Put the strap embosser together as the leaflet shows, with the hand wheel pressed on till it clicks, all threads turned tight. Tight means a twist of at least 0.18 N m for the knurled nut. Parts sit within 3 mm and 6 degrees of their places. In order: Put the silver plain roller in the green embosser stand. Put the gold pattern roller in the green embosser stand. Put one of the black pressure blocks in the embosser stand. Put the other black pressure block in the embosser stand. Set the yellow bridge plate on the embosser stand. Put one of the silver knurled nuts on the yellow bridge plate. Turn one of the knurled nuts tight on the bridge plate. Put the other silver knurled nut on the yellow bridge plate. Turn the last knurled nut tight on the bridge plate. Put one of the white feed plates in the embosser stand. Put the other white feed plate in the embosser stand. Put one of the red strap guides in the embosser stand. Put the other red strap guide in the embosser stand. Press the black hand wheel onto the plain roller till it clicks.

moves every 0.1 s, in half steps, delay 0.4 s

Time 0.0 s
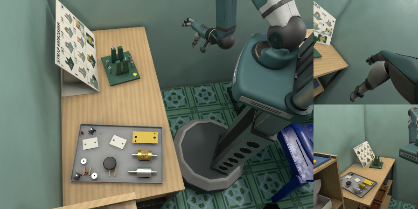C560 R553716472470588538452452574096t515488623i521606624m504606625e568601459

hold
R495500498500498500500
R487500494499496498500
R470500488498490494500
R452500479497482491500
R438500470496476489500
R428500461495472487500
R423498454494470485500
R424496449496470484500
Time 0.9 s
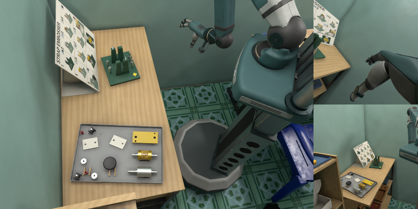C560 R549717470470589535447454571096t515488623i521606624m504606625e566599457

R428494443496470484500
R430494438496470484500
R433492435496470484500
R436488430496470484500
R441488426498470484500
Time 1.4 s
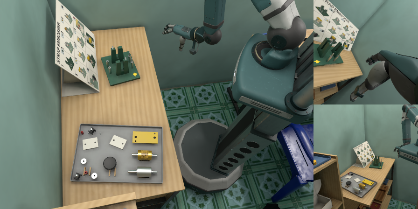C560 R531716459475593525426465557096t515488623i521606624m504606625e558591443

R446488422498470484500
R451490418499470485500
R455492414500470487500
R460496410502468489500
R463498407503468490500
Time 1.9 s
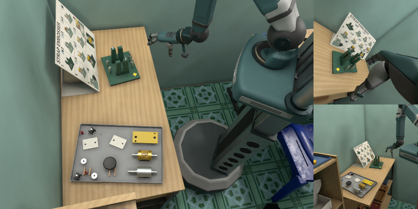C560 R515714442484597518409478535096t515488623i521606624m504606625e554582427

R465500404504468492500
R466498402504468494500
R468498397506466498500
R469496394506466500500
R475496392504466500500
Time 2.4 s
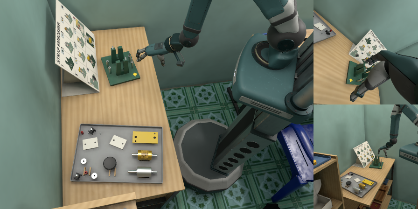C560 R505713420490598516401488507096t515488623i521606624m504606625e552577412

R481496392504468500500
R487496390504466500500
R491494388506466500500
R496494386505466502500
R501494387505468502500
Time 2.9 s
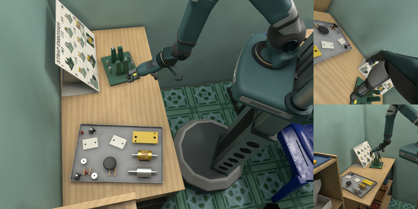C560 R497712394487597518403491477096t515488623i521606624m504606625e550577397

R509496386504466500500
R513494384505466502500
R519494384505466502500
R525494384505468502500
R530494386505468502500
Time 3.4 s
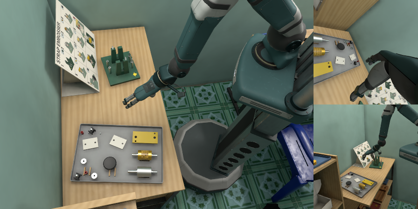C560 R495711367480596519415493449096t515488623i521606624m504606625e552577382

R537494386505466502500
R542492389505466502500
R547492391503468503500
R552492393503468503500
R555492396503468503500
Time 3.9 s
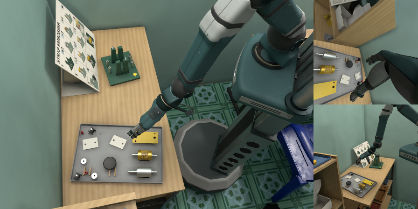C560 R500710338473595518434495425096t515488623i521606624m504606625e556577367

R561492399504468505500
R568492400504468505500
R572492405503468503500
R575492408503470503500
R574492417503472503500
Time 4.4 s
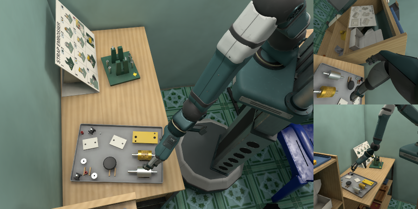C560 R512707311465593513459497409096t515488623i521606624m504606625e564577355

R567492428501474504500
R555494446501480504500
R537498463501486502500
R522498479
hold
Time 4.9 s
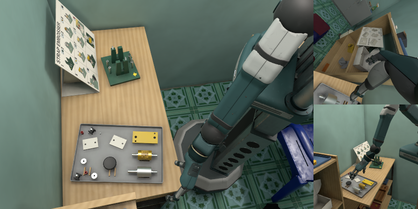C560 R529705288459591506485500401096t515488623i521606624m504606625e574577345

hold
R502500499
hold
B500500497
B500500488
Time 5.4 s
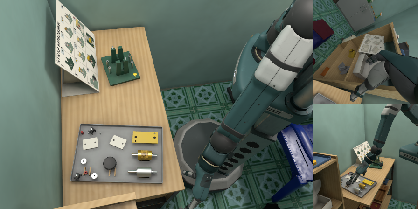C560 R536705281458591503493500400096t515488623i521606624m504606625e579577342

B500500476
B500500464
R499500503 B500500453
B500500443
B500500434
R498500501 B500500428
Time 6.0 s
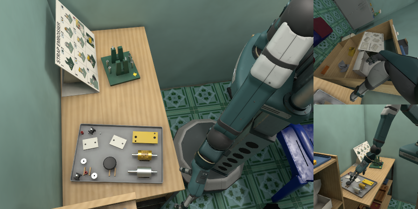C560 R531705285458591505489500401096t515488623i521606624m504606625e577577343

B500500423
B500500420
R501498502 B500500418
B500500419
B500500422
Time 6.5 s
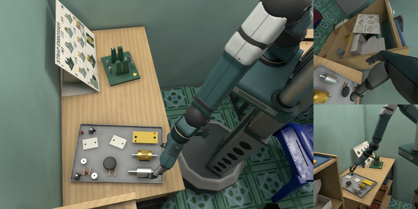C560 R510705309460590514467500406096t515488623i521606624m504606625e569577355

B500500426
B500500433
B500500441
R502500499 B500500450
B500500460
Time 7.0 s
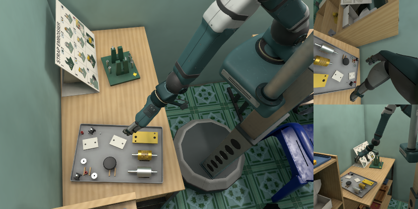C560 R492705346466591525441500419096t515488623i521606624m504606625e561577373

B500500472
R499500498 B500500485
B502500495
B511500500
B524500501
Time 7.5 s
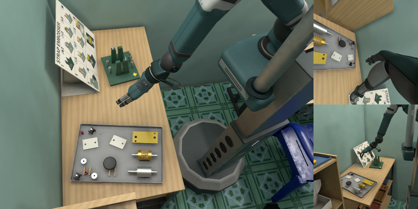C560 R487705372471591531427500432096t515488623i521606624m504606625e560577387

B537500501
B548500500
B557500500
B563500500
B565500501
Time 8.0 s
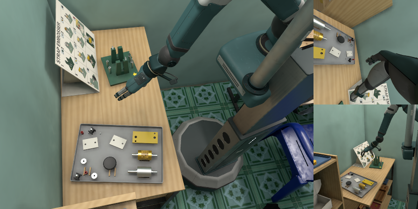C560 R484705380471590532426500433096t515488623i521606624m504606625e558577393

B566500501
B563500501
B557500500
B548500500
B537500500
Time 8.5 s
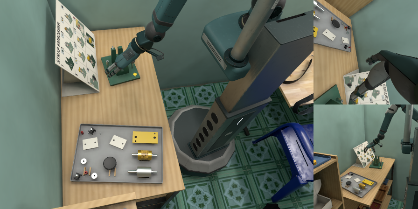C560 R471705408471591531426500433096t515488623i521606624m504606625e546577420

B525500500
hold
B502500505
B499500516
B500500529
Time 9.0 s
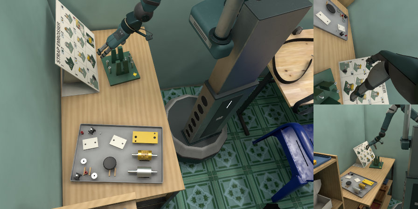C560 R461705432472591531426500433096t515488623i521606624m504606625e535577445

R500500500 B500500541
B500500552
B500500562
B500500569
R502500499500498500500 B500500574
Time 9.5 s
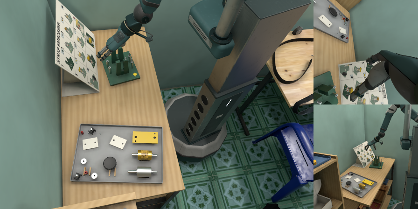C560 R462705425470591530430500429096t515488623i521606624m504606625e534577444

B500500578
B500500581
R499498498500500500500 B500500581
R500498500 B500500578
B500500574
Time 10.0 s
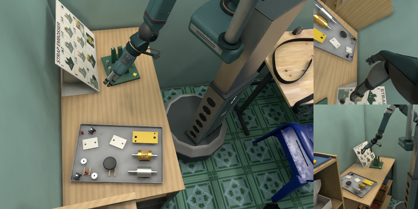C560 R471705392463591522449500414096t515488623i521606624m504606625e536577429

B500500567
B500500559
B500500549
B500500539
R499500503 B500500527
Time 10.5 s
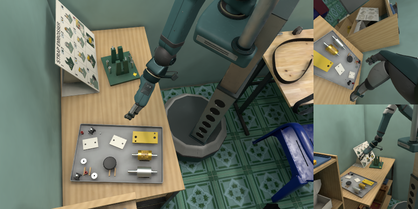C560 R492705358459590511475500403096t515488623i521606624m504606625e544577412

B500500514
R499500503
hold
hold
hold
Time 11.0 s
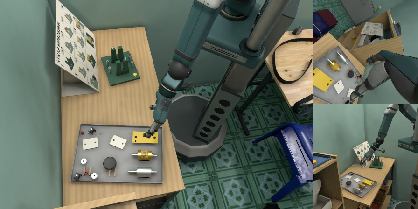C560 R506705343458590505490500401096t515488623i521606624m504606625e551577403

R500500500
R500508500e500508500
R500520500e500520500
R501532502e500534500
R500544500e499542498
R500554500e496550495
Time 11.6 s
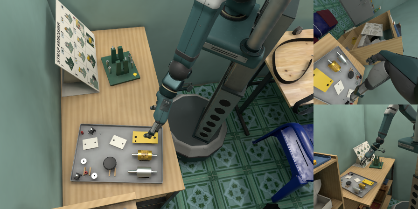C560 R506705343458590505490500400096t515488623i521606624m504606625e551577402

R500550500e499548496
R501546502e499546498
R503544501e500544500
R503544501e500544500
R500542500e500542500
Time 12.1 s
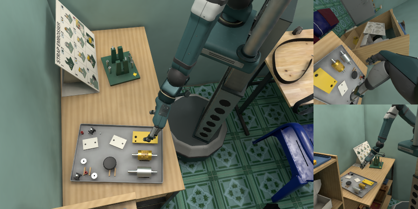C560 R506716343458590505490500401096t515488623i521606624m504606625e550586402

R500542500e500542500
R500540500e500542500
R500540500e501540502
R500542500e500542500
R500542500e500542500
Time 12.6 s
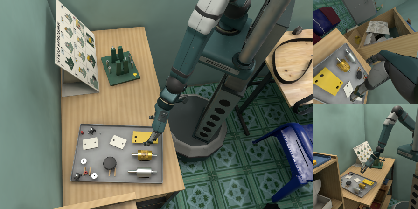C560 R506727343458590504490500400096t515488623i521606624m504606625e550598401

R500540500e501540502
R500534500e504538505
R501526502e505530507
hold
hold
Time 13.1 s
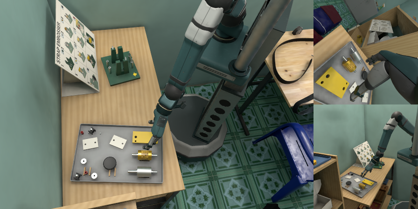C560 R506738343458590504490500400096t515488623i521606624m504606625e550609401

R500500500
hold
hold
R498504488500498500500
R495506470t500505501i500495501m500494500
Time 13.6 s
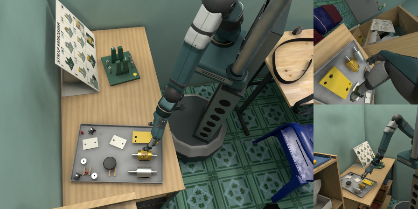C560 R506742343458590504490500400096t515488623i521606624m504606625e551615402

R492514443500494500500t500512501i500488501m500488500
R490518421500492500500i500486501m500488500
R488522404500492500500t500513500i500489500m500488500
R489522400498492501500t500512500i500489500m500488500
R491526407498492501500t500512500i500490500m500488500
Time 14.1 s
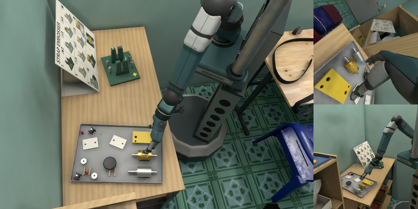C560 R506743339458591504491500400096t515491624i521602625m504603625e551616401

R495526423498494501500t500510500i500494500m500497500
R496524450498496501500t500504500i500497500m500496500
R499518475t500510499i500493499m500496499
R501510491t500499500i500499500m500497500
hold
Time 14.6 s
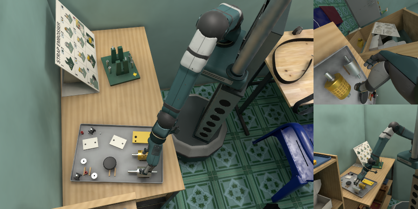C560 R502750315457590501498501400058t515510624i521583626m504584625e549629391

hold
hold
hold
hold
hold
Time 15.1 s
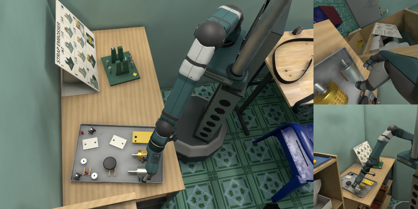C560 R502753310457590500499500400052t515514624i521580626m504581625e549635387

R504506500
R507514502
R507526502501500497500
R506534500
R504540500
R503540501
R500530500
R502520499
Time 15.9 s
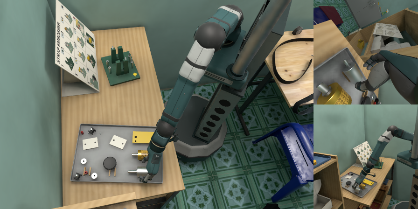C560 R503756310458591500499500400054t515512624i521581626m504581625e549637386

R502510499
hold
hold
Rt500505500i500495500m500495500
hold
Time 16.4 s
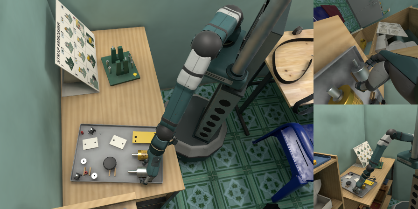C560 R503764310458591501499500400054t515512624i521581626m504581625e548644384

Ri500495500m500495500
Rt500504500i500494500m500495500
Rt500504500i500494500m500495500
Rt500504500i500497500m500498500
Rt500506499i500495499m500498499
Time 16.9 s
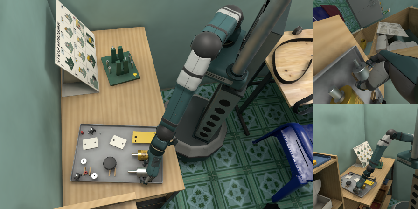C560 R504765310458591501499500400046t515516624i521577626m504577625e548644384

Rt501520496i500487497m500494498
Rt503532490i499478493m500489496
Rt503535488i499476492m500487496
Rt503535488i499475492m500486496
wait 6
R501498502
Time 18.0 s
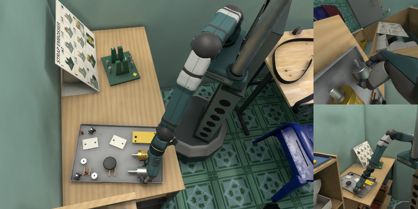C560 R504765310458591501499500400037t515521624i521572625m504573625e548644384

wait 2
R501490502
R501482502
R498466507
R495448517498502501500
R488428536498506501500
R480424556500508500500
R474430574500510500500
R471446583500514500500
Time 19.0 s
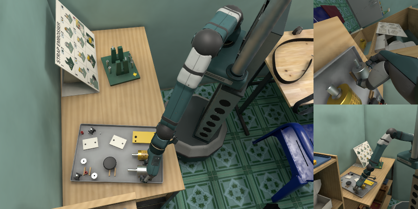C560 R503761311458591501499501400037t516520624i522572625m504573625e548642385

R468472591500516500500
R464498599502516499500
R462516604502518499500
R460520604500518500500
R460524606500520500500
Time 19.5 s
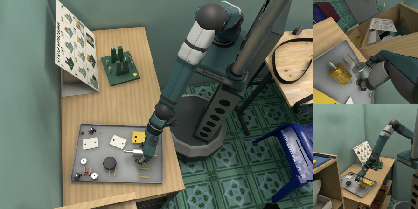C560 R498746328458591503490499400037t516520624i522572625m504573625e548625395

R462524606502520499500
R462524606502520499500
R462522606501520502500
R460520606501522502500
R460518606500522500500
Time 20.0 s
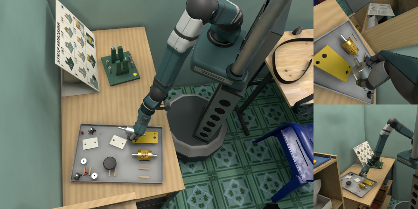C560 R488751354460591510474499403037t516520624i522572625m504573625e540622403

R460514606500524500500t501535487m501488496
R463508601500522500500
R468508586502520499500
R476512567500514500500
R487514539501508502500
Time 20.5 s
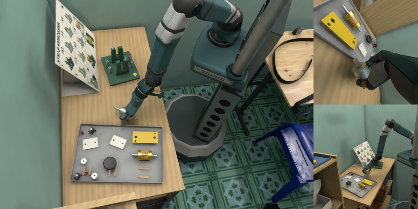C560 R479758381462591518456500410037t516520624i522572625m504573625e530624412

R495510517
R500502504
hold
hold
R501496502
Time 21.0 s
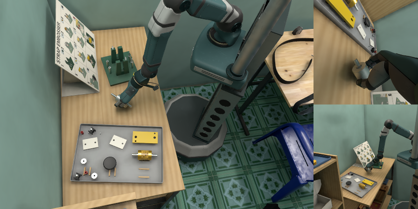C560 R473762397465591523444499417037t516520624i522572625m505573625e523627421

hold
R501498502
R500500500
R500506500
R502510499
R503508501
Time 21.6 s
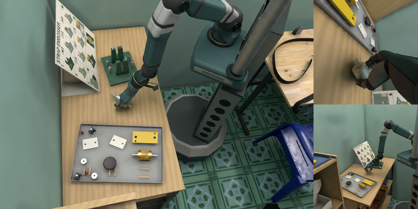C560 R473763398465591523444500417037t516520624i522572625m505573625e523628421

R503504501
Rt500535488
hold
hold
R498496501495508493500t501533490i499478494m500489497
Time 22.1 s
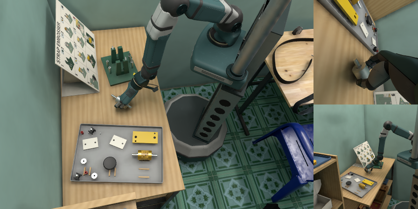C560 R473766398465591523444500417037t516520624i522572625m505573625e521630420

R498496501493516486500t500526493i499482496m500491498
R496496501489522483500t500522494i499485496m500492498
R496496501488522485500t500519496i498487497m500493499
R498496501486524486500t501517497i499489498m500494499
R498496501486524486500t501515497i499490498
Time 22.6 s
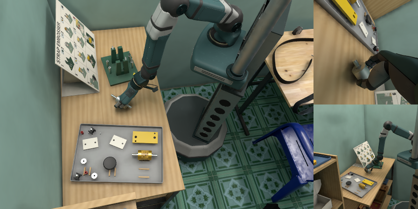C560 R473766398468592523441500419037t514520624i522572625m504573625e521630420

R499496503486524486500t502514497i499491498m500495499
R499496503488522490500
R500498500494510496500t502513498i499492498
R502498499503496501500m500496499
R502498499t502512498
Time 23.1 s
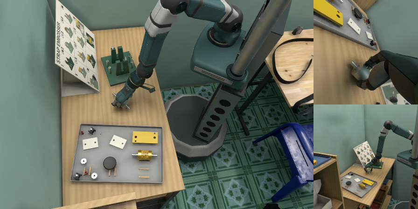C560 R472766398485597517426500433039t513519624i521572626m504573625e521629422

hold
hold
Rt502521496i500487497m501493499
Rt503533490i500479494m501489497
Rt504537487i500476492m500488496
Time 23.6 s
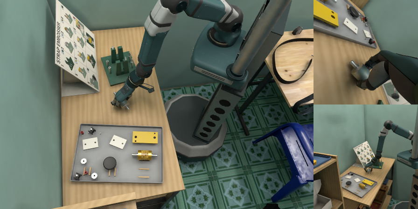C560 R472766398488598515423500436039t514518624i520572626m504573625e521629422

Rt504538487i499475492m500487496
Ri499475492
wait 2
R500490500
R500482500
R501468502
R499452509
R495438527502504499500
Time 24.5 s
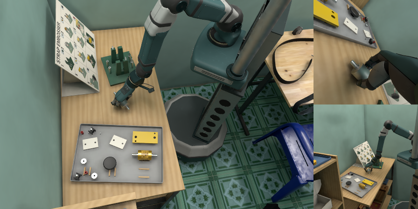C560 R472766398488598515423501436037t515520624i520572625m504573625e521629422

R492430548505508496500
R491428567506510493500
R487426580507514491500
R486428588507514491500
R485430591507516491500
